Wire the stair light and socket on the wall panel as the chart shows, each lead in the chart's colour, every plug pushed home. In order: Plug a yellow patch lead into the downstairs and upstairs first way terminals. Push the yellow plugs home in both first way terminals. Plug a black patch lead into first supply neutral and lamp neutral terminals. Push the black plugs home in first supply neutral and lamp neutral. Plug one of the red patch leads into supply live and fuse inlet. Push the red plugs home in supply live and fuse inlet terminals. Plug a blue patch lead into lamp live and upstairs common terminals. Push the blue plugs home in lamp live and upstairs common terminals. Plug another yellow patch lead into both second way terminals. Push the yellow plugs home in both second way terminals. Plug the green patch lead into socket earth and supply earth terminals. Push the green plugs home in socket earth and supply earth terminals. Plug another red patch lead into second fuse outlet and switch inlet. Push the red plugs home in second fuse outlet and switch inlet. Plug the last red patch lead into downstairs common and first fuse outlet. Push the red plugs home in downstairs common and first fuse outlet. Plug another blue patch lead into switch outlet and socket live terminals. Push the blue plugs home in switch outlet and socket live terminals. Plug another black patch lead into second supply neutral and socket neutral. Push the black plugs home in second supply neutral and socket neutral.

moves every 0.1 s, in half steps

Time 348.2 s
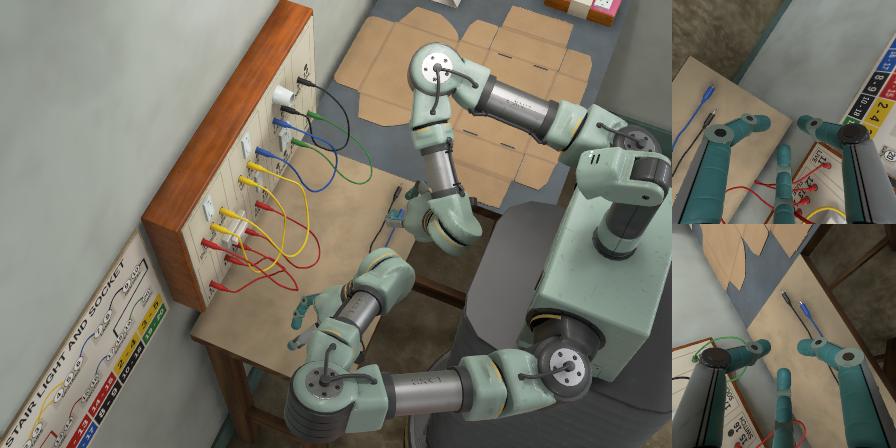C560 R533879474475575562480558421036t500474647i522513646m478513646e541799496 L482868398439578483453447429036t500526646i522487647m478487646e492796345

R540548584506532474500e525552572 L556578505474466494500
R540548584504532474500e532558577 L552576503475466492500
R537548586504532474500e536560572 L550574505474466490500
R534548589504532474500e541554572 L545572505473468487500
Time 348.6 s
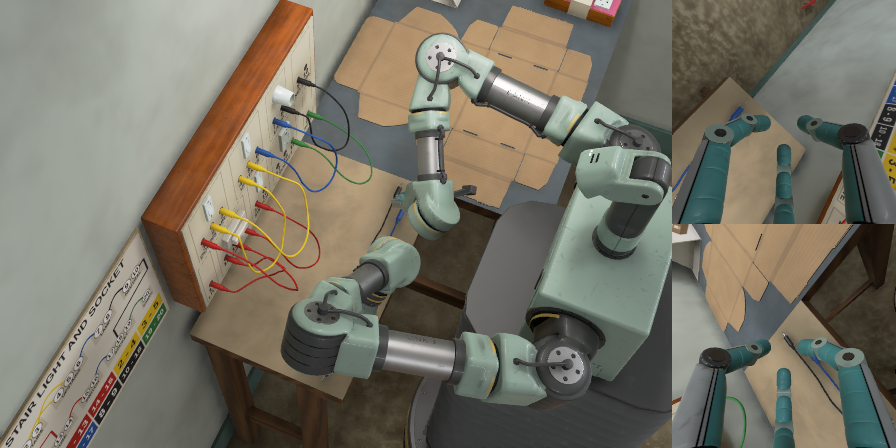C560 R541888490501575566475564428036t500474647i522513646m478513646e546808509 L491882398449575458465438430036t500526646i522487647m478487646e491798370

R530552589506532474500e541556565 L540574507474468485500
R523550589505530476500 L531576510476470484500
R519550589504526480500 L519578512478474485500
R512542580503518486500 L508570512484480487500
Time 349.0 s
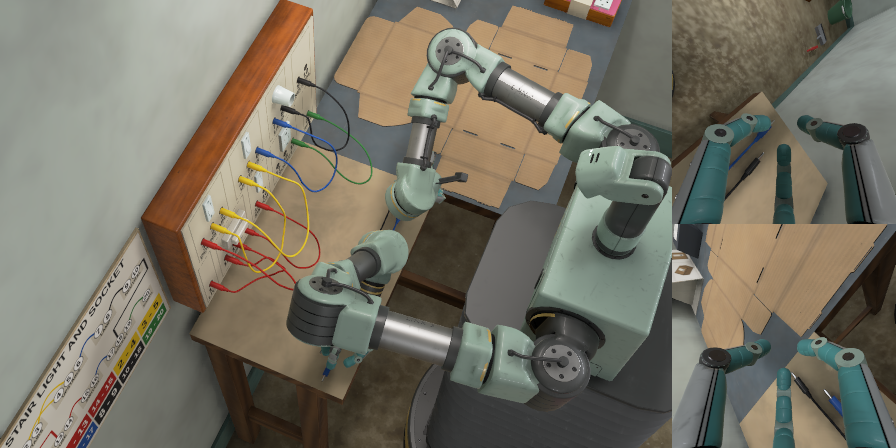C560 R545898506524571566472570434036t500474647i522513646m478513646e554817520 L497896399466571439471430435036t500526646i522487647m478487646e492809385

R507534563502512490500 L499558513488486491500
R504520538 L494536509
R503508520 L495518502498498499500
L498506499
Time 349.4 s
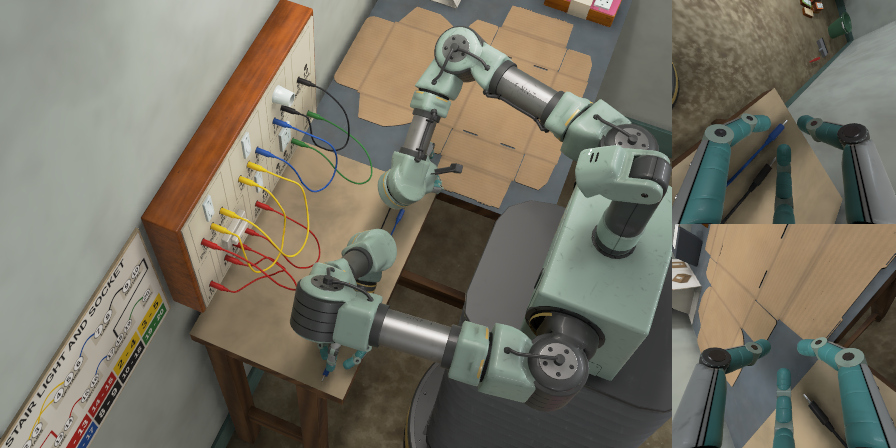C560 R546902514529570565472571436036t500474647i522513646m478513646e558822525 L496903401471569434472428436036t500526646i522487647m478487646e492817390

hold
hold
R501498498
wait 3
R501498496 L501496498
R500498496 L500496496
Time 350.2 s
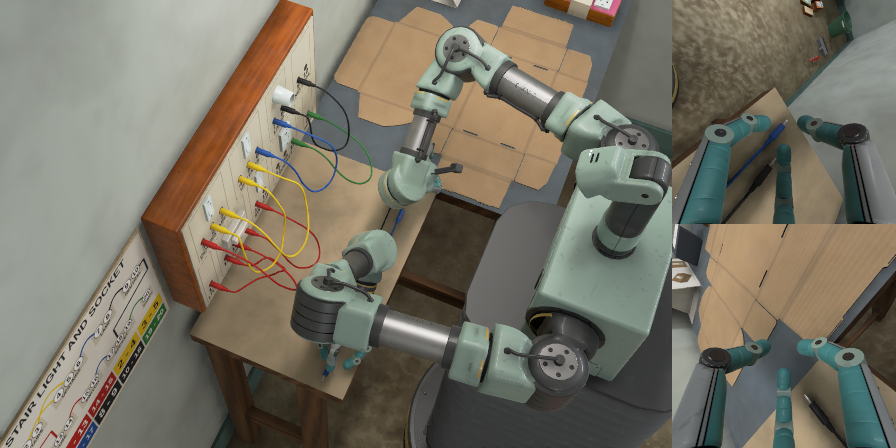C560 R546902514529570565472571436036t500474647i522513646m478513646e559822526 L496903401471570434472428436036t500526646i522487647m478487646e492817390

hold
hold
L501498498
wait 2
L499502497503498497500t500496500i495503500m504502500
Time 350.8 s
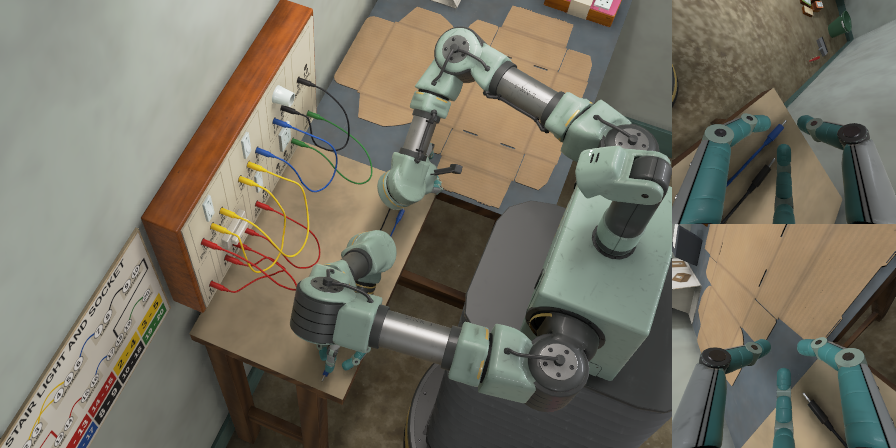C560 R545902513529570565472571436036t500474647i522513646m478513646e558822525 L496903400471570434472428436036t500526646i522487647m478487646e492817389

L497506497508498497500
L493514495516500493500t500496500m504502500
L490518492521500491500t500496500i497502499m504502500e486530437
L490520492523500490500t500498500i496502499m503502499e486534426
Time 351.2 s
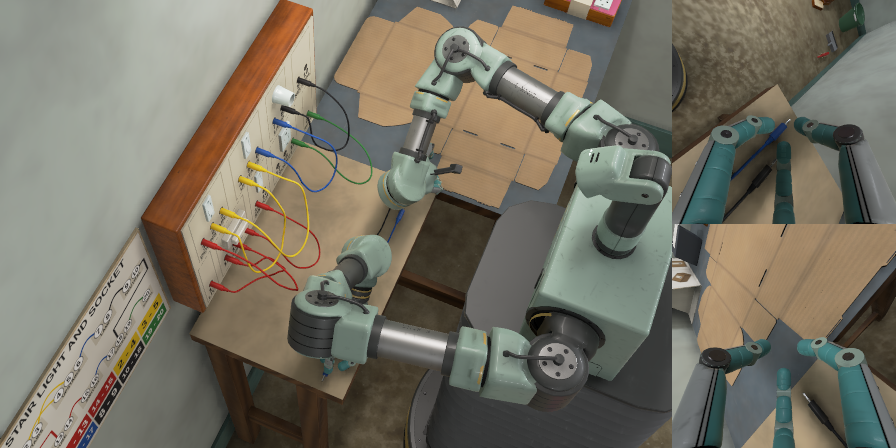C560 R545902513529570565472571436036t500474647i522513646m478513646e558822525 L494906400474576440470434431026t500521646i518490647m482489646e491819382

L490518492521500491500t500491497i487508494m512507495
L497512492t500498500i497502499m503502499
L504506495t500493497i492505496m509505496
L512502496495500502500t500503502i506496503m495497503
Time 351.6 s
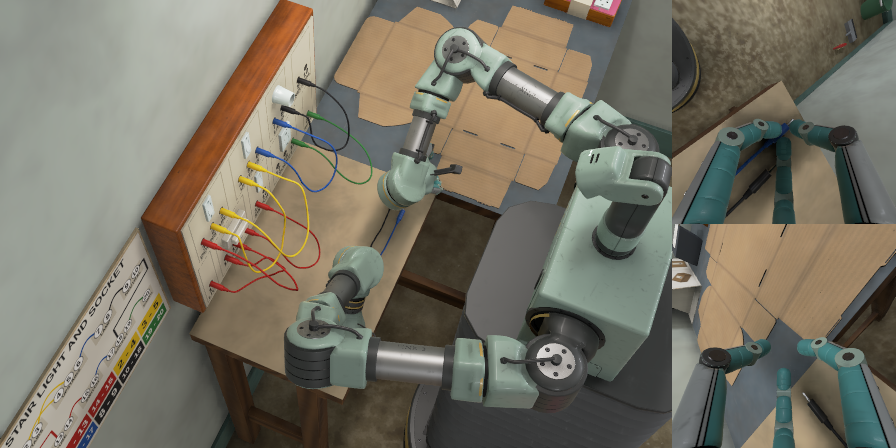C560 R545902513529570565472571436036t500474647i522513646m478513646e558822525 L493909399477582447467442425011t500516645i510494644m489493644e489823374

L519502497487500506500
L516502498481500510500i507496503m494496503
L513504499479500511500i503498501
L506506500479500509500
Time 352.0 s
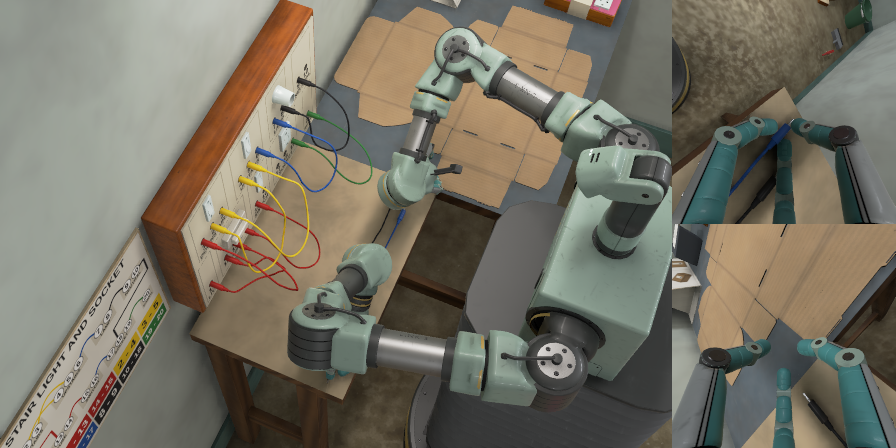C560 R545902513529570565472571436036t500474647i522513646m478513646e558822525 L496909399473575439470434431019t500518647i515492646m484492646e491823382

L504506500484500507500i502499501
L503506499
Li502497502m499496501
L501502496498500499500i503496502
